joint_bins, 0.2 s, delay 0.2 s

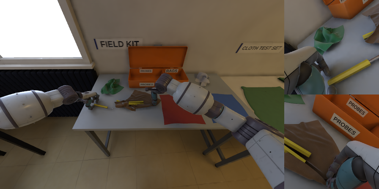R joints 72 36 -60 102 41 -83 50, 712 -95 840, -24 -1 -97, 97 9 -24, 0, tips 21 48 152, 30 67 153, 6 67 154. L joints 78 68 -78 104 51 -42 37, 704 372 821, 0 0 -100, -98 21 0, 15, tips 24 -34 133, 25 -84 136, 9 -54 93. Torso joints 482. Base. Head 0 45. Camera 195 0 1448, 71 0 -71, 0 -100 0

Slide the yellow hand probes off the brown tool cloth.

128 128 128 128 128 128 128 0 128 128 128 128 128 128 128 128 128 130 125 129 130 132 125 123 29 128 128 128 128 128 128 128 128 128 128 128 128 128 128 128
